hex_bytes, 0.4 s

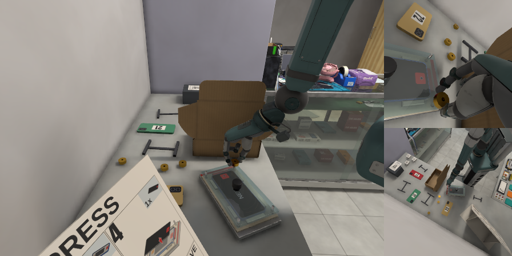R 133 398 515, 0 100 -1, -95 0 32, 2, tips 3 35 125, 28 59 126, 7 45 69. Base. Camera 452, 0 49 87, 100 -1 0

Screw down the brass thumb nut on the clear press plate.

80280480C800800800FFF8497FE7DC7C98137F1800800800800800800
